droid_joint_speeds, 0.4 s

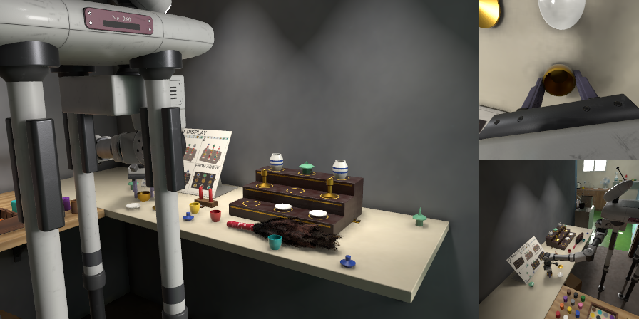R joints -92 83 92 73 97 86 157, 588 508 24, 0 0 -100, -67 75 0, 55. Torso joints 643. Base. Camera -444 -776 485, 78 59 -20, 60 -80 -2

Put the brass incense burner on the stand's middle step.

[-0.20, 0.15, -0.08, 0.44, -0.11, 0.15, -0.12, 0.59, 0.000, 0.000, 0.000, 0.000]
